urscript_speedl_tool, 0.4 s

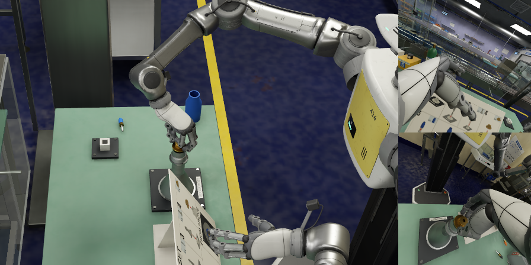R 31 1367 1286, -1 100 -1, 84 0 -54, 33, tips 14 26 134, 25 76 135, 7 75 135, -11 43 70. L 159 1201 868, -57 44 69, 80 12 58, 104, tips 9 10 133, 25 -112 135, 6 -113 135, -11 -113 131. Base. Camera 1595, 5 72 70, 100 -7 0

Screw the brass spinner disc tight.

speedl(in_tool([-0.001, 0.000, -0.001, 0.00, 0.00, -2.01]), a=5) # right
rq_move(173) # right
set_thumb([0.000, 0.000, 0.000]) # right
set_index([0.000, 0.000, 0.000]) # right
set_middle([0.000, 0.000, 0.000]) # right
set_ring([0.000, 0.000, 0.003]) # right
speedl(in_tool([-0.001, 0.000, -0.001, 0.00, 0.00, 0.00]), a=5) # left
rq_move(0) # left
set_thumb([0.000, 0.000, 0.000]) # left
set_index([0.000, 0.000, 0.000]) # left
set_middle([0.000, 0.000, 0.000]) # left
set_ring([0.000, 0.000, 0.000]) # left
set_base([0.000, 0.000, 0.000])
